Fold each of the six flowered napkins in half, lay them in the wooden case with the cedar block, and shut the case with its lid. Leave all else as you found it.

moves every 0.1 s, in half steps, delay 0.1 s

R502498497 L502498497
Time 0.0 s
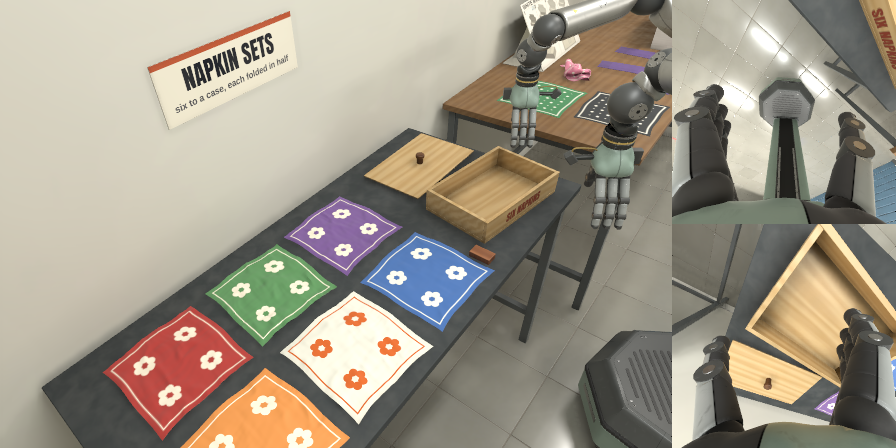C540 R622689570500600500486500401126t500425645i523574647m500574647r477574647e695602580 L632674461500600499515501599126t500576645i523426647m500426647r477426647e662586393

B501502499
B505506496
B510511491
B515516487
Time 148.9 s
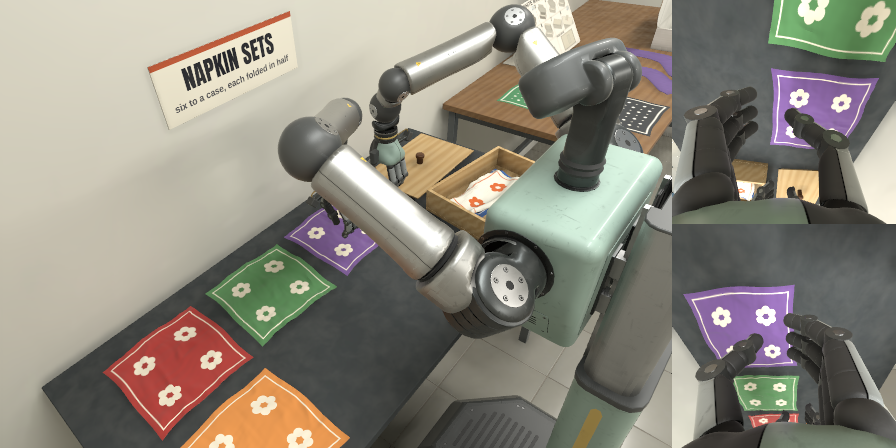C540 R520693517500600500573500432026t500466645i523509646m500510646r477510647e592596522 L487693482500600500427500568031t500510645i523461647m500461647r477461647e484596410

Rt500507500i500503499m500503499r500503499 Lm500499500
Rt500504502
Ri500504500m500504500r500503500
Rt500504502i500505501m500505501r500505501
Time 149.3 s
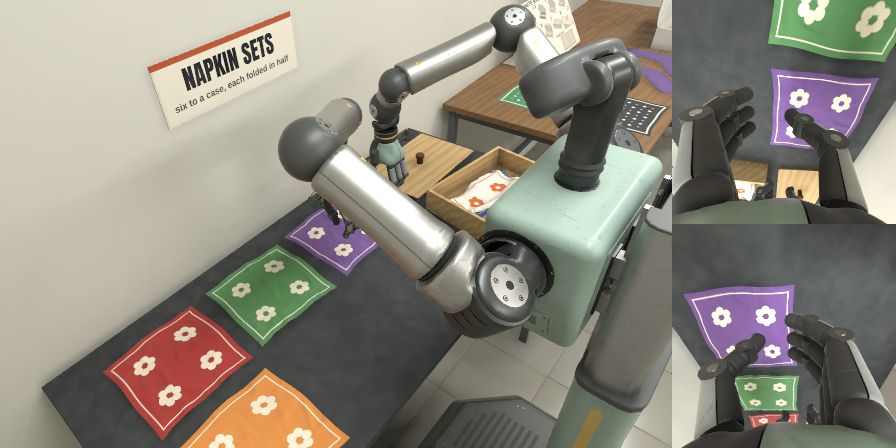C540 R520693517500600500573500432024t500469645i523511646m500511646r477511646e592596522 L487693482500600500427500568035t500510645i523458647m500457646r477458646e484596410

Rt500506501i500505501m500506501r500505501
Rt500507501i500505501m500505501r500505501
Rt500508500i500505501m500505501r500505501
Rt500508499i500505500m500505500r500505500
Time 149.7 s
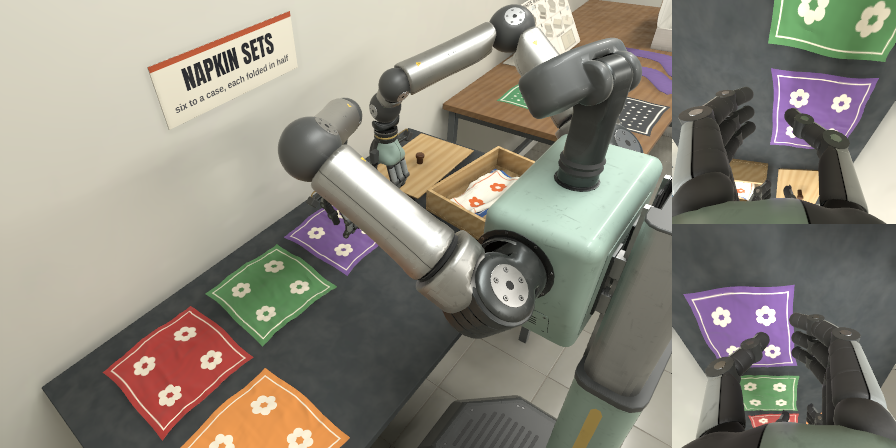C540 R520693517500600500573500432025t500474647i523516646m500517647r477516647e592596522 L487693482500600500427500568035t500510645i523458647m500457647r477457646e484596410

Rt500509498i500505500m500505500r500505500
Rt500509498i500505500m500505500r500505500
Rt500508499i500506501m500506501r500505501
Rt500507499i500506500m500506500r500505500
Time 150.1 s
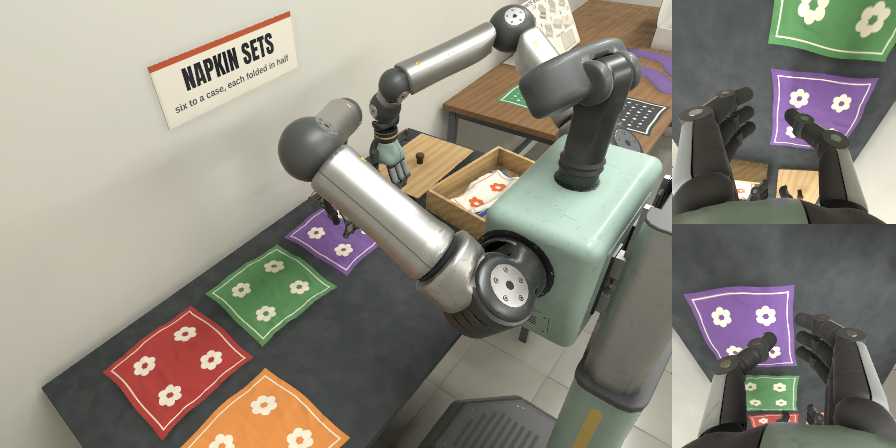C540 R520693517500600500573500432022t500483646i523522647m500523647r477522647e592596522 L487693482500600500427500568035t500510645i523458647m500457647r477457646e484596410

Ri500506500m500506500r500505500
hold
Ri500506500m500506500r500506500
Ri500506500m500506500r500506500
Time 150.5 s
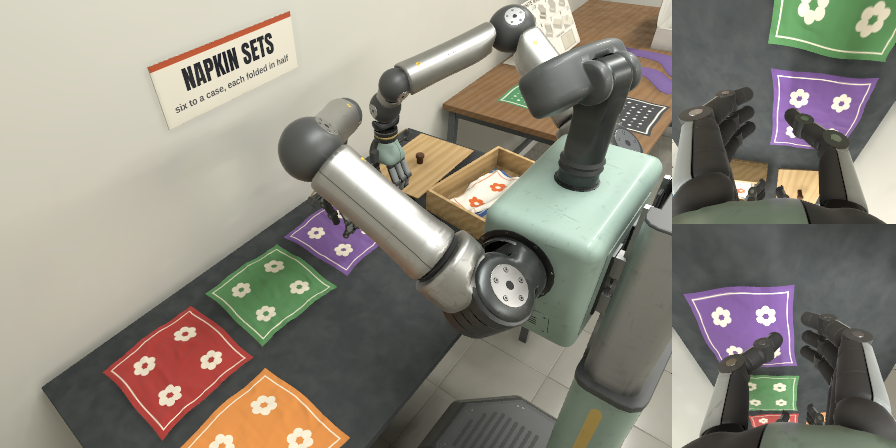C540 R520693517500600500573500432022t500490645i523528647m500529647r477527647e592596522 L487693482500600500427500568035t500510645i523458647m500457647r477457646e484596410

Ri500506500m500506500r500506500
Ri500506500m500506500r500506500
Ri500506500m500506500r500506500
Ri500506500m500506500r500505500
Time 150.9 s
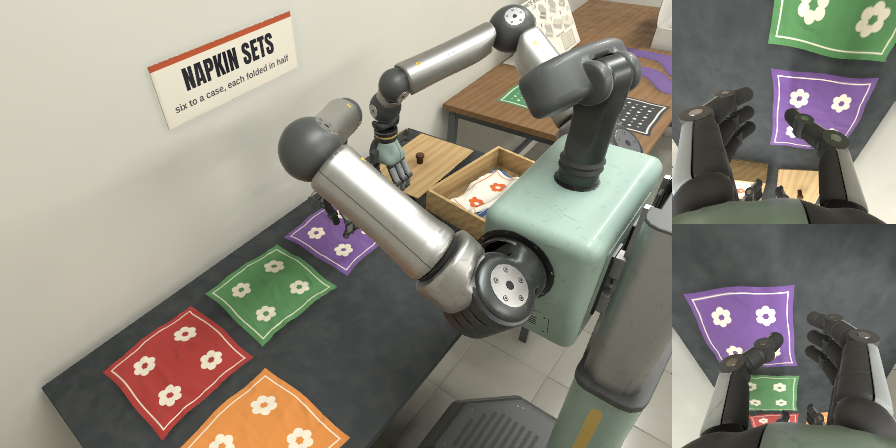C540 R520693517500600500573500432028t500490645i523535647m500536647r477534647e592596522 L487693482500600500427500568035t500510645i523458647m500457647r477457646e484596410

Ri500506499m500505499r500505499
Rr500505499
Ri500503500m500502500
Ri500501500
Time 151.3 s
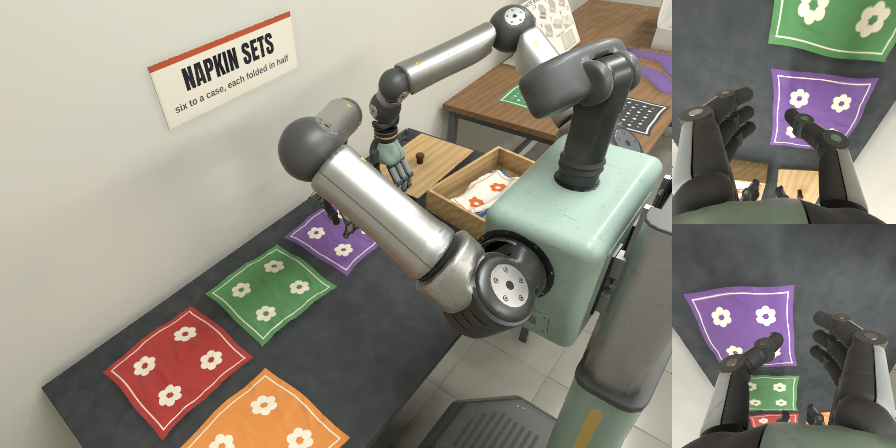C540 R520693517500600500573500432034t500490645i523541646m500542646r477540647e592596522 L487693482500600500427500568035t500510645i523458647m500457647r477457646e484596410

hold
hold
R500510503 L500510500
R499522504 L499522502500498500500
R499538509500502500500 L498538503500496500500
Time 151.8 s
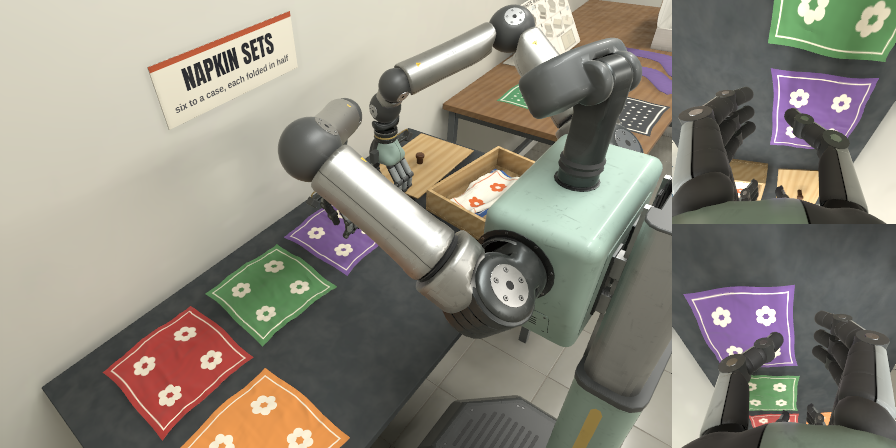C540 R520694517500600500573500432035t500490645i523542647m500543647r477542646e591597522 L487694482500600500427500568035t500510645i523458647m500457647r477457646e484596410

R496548512500504500500 L498550506500496500500
R498556513 L498556506500496500500
R496556512500502500500 L498556506500496500500
R499556509500504500500 L500558503500496500500
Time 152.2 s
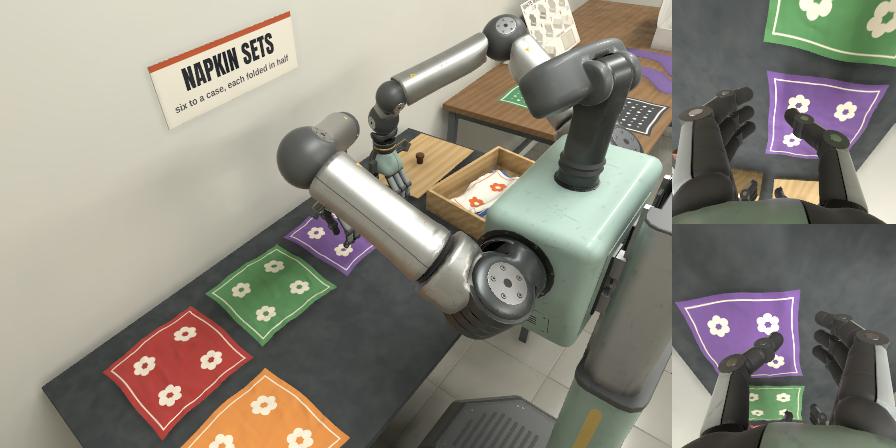C540 R519702520500600500572500431035t500490645i523542647m500543647r477542646e589603525 L486702483500600499425501566035t500510645i523458647m500457647r477457646e482602413

R498558506 L499558502500496500500
R499558504 L499556502500496500500
R502558501500502500500 L500556500500496500500
R501556498e486550512 L501556498e497534515
